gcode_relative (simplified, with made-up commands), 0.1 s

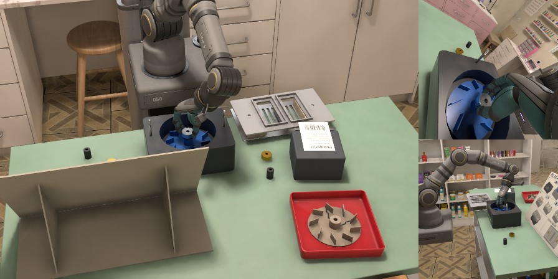R 472 -3 863, 1 0 -100, -78 -63 -1, 24, tips 12 20 104, 20 57 105, 6 58 105. Base. Camera 1562 -182 1748, -75 16 -64, 21 98 0

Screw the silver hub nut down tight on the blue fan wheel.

G91 G1 X-0.2 Y0.4 Z0.0 A0.0 B0.0 C0.0 S9.0
